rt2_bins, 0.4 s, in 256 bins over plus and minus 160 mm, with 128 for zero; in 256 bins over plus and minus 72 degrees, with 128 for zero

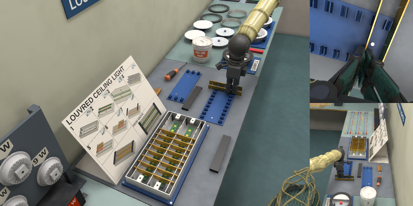R 559 -259 32, 1 1 -100, -13 -99 -1, 1. Camera 515 742 812, 31 -69 -66, -94 -34 -8

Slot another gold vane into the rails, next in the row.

0 128 128 137 128 128 128 255
